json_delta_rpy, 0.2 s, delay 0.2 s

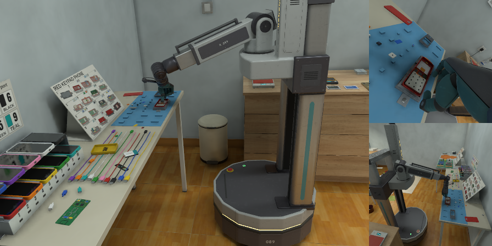R 560 -3 827, 0 0 -100, -10 -100 0, 20, tips 17 21 106, 17 75 105, 6 36 86, -8 32 78, -19 32 70. Base. Camera 283 1623 1405, 10 -91 -40, -99 -8 -7

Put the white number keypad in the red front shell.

{"arm": {"position": {"x": -10.8, "y": -15.4, "z": 1.6}, "rotation": {"roll": -0.3, "pitch": 0.0, "yaw": 0.0}}}
